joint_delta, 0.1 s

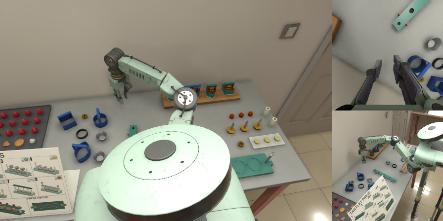R joints 35 113 -84 84 113 -98 16, 760 100 139, 0 -1 -100, -59 81 -1, 30. Torso joints 618. Base. Camera -61 28 969, 64 -12 -76, -17 -99 1

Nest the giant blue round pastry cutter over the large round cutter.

R449496503500498501646500 T499 B500500500
